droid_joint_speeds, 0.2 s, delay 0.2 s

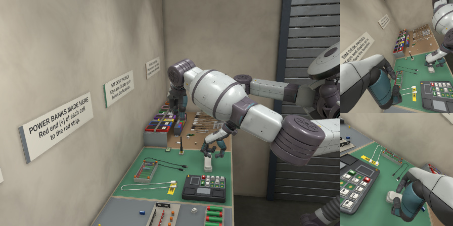R joints 124 31 -102 121 52 -85 101, 662 11 85, 0 0 -100, 99 -12 0, 6, tips 24 39 133, 26 77 135, 9 54 93. L joints 133 50 -80 82 112 -78 -25, 800 247 384, 0 0 -100, -50 87 0, 10, tips 24 -37 133, 26 -80 136, 9 -55 93. Torso joints 413. Base. Camera 599 1331 773, 20 -93 -31, -98 -20 -4

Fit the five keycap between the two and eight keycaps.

[-0.06, 0.32, 0.00, 0.12, 0.12, -0.62, 0.81, 0.95, 0.000, 0.000, 0.000, 0.000, 0.000, 0.000, 0.000, 0.000, 0.000, -0.03, 0.01, -0.01, 0.01, 0.00, 0.02, -0.01, 0.92, 0.000, 0.000, 0.000, 0.000, 0.000, 0.000, 0.000, 0.000, 0.000, 0.014, 0.000, 0.000, 0.00]
